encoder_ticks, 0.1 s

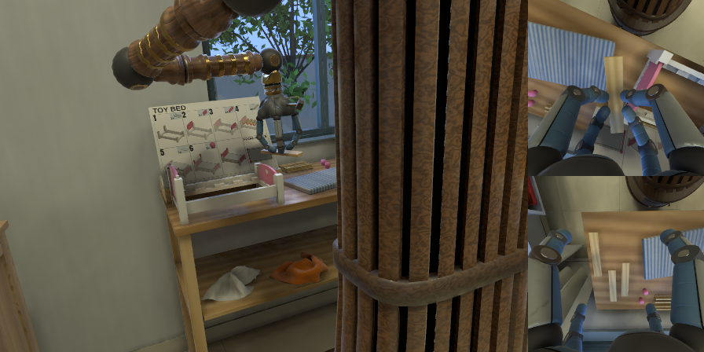R joints 80 75 -94 125 75 -96 2, 518 -398 943, 0 0 -100, 73 68 0, 195, tips 0 -110 179, 109 0 179, 0 109 179, -109 0 179. L joints 33 75 -97 119 73 -88 63, 532 9 914, 1 -7 -100, -91 41 -4, 30, tips 0 24 177, 26 -5 176, 4 -26 176, -25 5 176. Torso joints 339. Base. Camera -561 496 1144, 90 -34 -26, -38 -92 -8
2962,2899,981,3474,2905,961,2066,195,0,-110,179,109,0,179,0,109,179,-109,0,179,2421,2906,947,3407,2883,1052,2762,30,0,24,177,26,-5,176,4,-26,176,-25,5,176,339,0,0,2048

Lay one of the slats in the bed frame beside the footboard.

2962,2899,982,3474,2906,960,2066,195,0,-110,179,109,0,179,0,109,179,-109,0,179,2480,2914,934,3438,2888,1075,2677,15,0,17,173,15,0,170,0,-15,170,-14,0,171,339,0,0,2048
